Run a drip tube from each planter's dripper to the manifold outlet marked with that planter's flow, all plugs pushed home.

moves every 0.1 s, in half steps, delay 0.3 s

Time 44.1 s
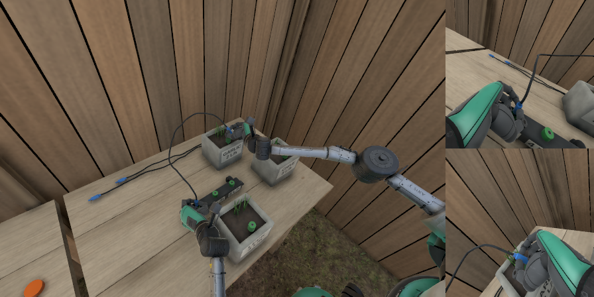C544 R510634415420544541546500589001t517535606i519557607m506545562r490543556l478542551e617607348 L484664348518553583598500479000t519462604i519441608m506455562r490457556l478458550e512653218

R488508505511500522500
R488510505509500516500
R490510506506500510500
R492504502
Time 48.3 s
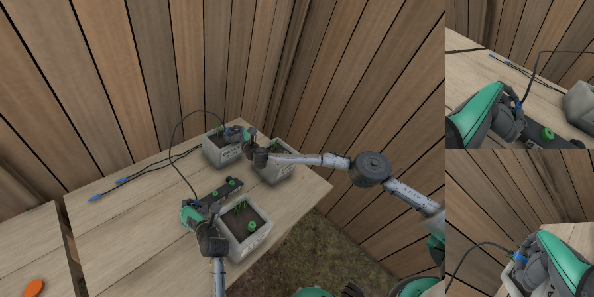C544 R508638416415530544546500589001t518535606i519557607m506545562r490543556l478542551e616612348 L484664348518553583598500479000t519462604i519441608m506455562r490457556l478458550e512653218

R508508493490500485500
R508510493492500486500
R507510492493500487500
R502514492
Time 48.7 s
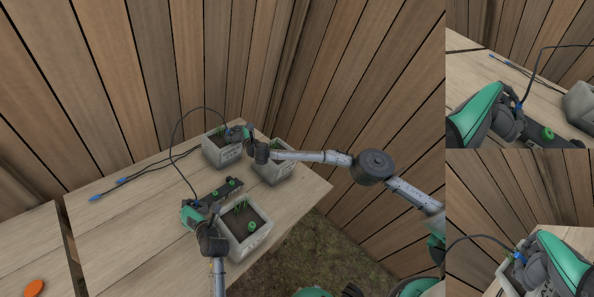C544 R510638415420543541545500589001t519535606i519557607m506545562r490543556l478542551e616609348 L484664348518553583598500479000t519462604i519441608m506455562r490457556l478458550e512653218

R500518496497500496500
R498520495
R498518495
R498518495
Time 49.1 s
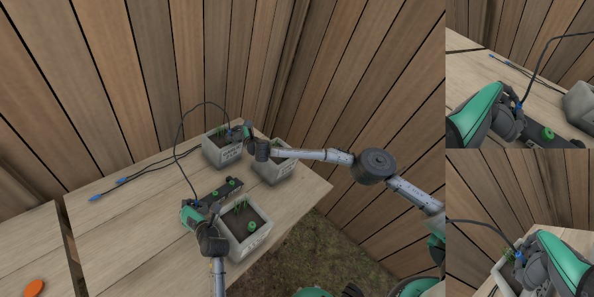C544 R510639415422548540545500589001t519535606i519558607m506545562r490543556l478542551e616609348 L484664348518553583598500479000t519462604i519441608m506455562r490457556l478458550e512653219

hold
Rt501520488i504481487
hold
hold
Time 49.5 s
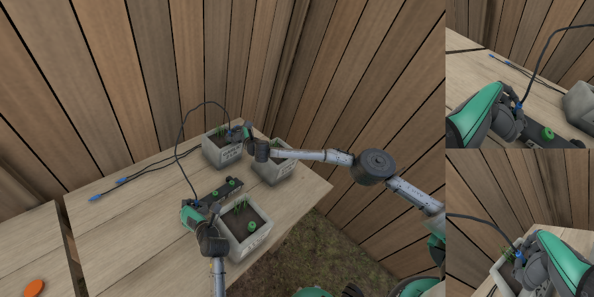C544 R510640415422548540546500589001t520535606i519558607m506545562r490543556l478542551e616609348 L484664348518553583598500479000t519462604i519441608m506455562r490457556l478458550e512653219

hold
hold
hold
hold
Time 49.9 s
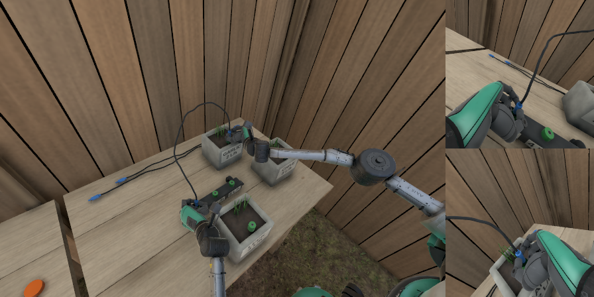C544 R510640415422548540545500589001t520536605i519558608m506545562r490543556l478542551e616609348 L484664348518553583598500479000t519462604i519441608m506455562r490457556l478458550e512653219

hold
R498518495t501521486i505478484
R497520494t501523485i505476482
R497524494t501524484
R495528493
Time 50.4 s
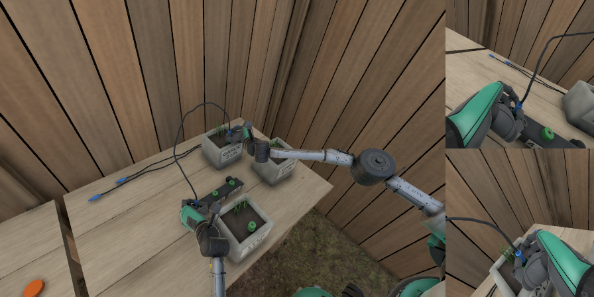C544 R510640415422548540546500589000t520536605i519558608m506545562r490543556l478542551e616609348 L484664348518553583598500479000t519462604i519441608m506455562r490457556l478458550e512653219

R495532493
R496536491
hold
R497532494496500498500
